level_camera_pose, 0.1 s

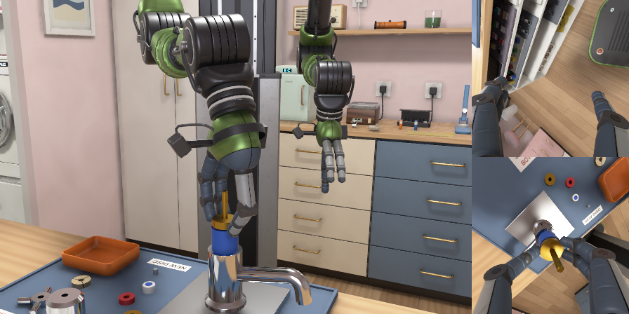R -14 225 602, -10 98 17, -47 -20 86, 29, tips 0 -23 145, 12 23 147, -12 23 147. L 213 291 1008, -2 90 -44, 3 44 90, 126, tips 0 75 145, 12 -74 147, -12 -74 147. Base. Camera 375, 0 22 97, 100 0 0
R497556400490598517453480586029t500500500i500500500m500500500 L553573502498590456503544590126t500500500i500500500m500500500 B500500500

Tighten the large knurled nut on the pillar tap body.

R497556401484598512422480559034t500497500i500503500m500503500
